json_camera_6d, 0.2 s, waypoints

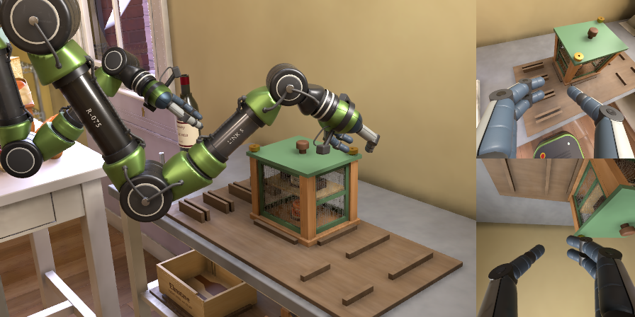R 251 -29 1247, 47 45 76, -79 -17 59, 34, tips 0 -26 146, 12 25 147, -12 25 146. L -109 -94 1488, 76 53 37, 22 32 -92, 34, tips 0 26 145, 12 -25 147, -12 -25 147. Base. Camera 688, -6 -94 -34
{"right": {"position": [0.251, -0.029, 1.247], "rotation": [-0.396, 0.875, -0.277, -0.789, -0.171, 0.590], "gripper": 0.034, "thumb": [0.000, -0.026, 0.146], "index": [0.012, 0.025, 0.147], "middle": [-0.012, 0.025, 0.146]}, "left": {"position": [-0.109, -0.094, 1.488], "rotation": [0.611, -0.781, -0.129, 0.217, 0.322, -0.922], "gripper": 0.034, "thumb": [0.000, 0.026, 0.145], "index": [0.012, -0.025, 0.147], "middle": [-0.012, -0.025, 0.147]}, "base": [0.000, 0.000, 0.000]}

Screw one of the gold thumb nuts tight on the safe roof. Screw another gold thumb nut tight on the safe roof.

{"done": true}
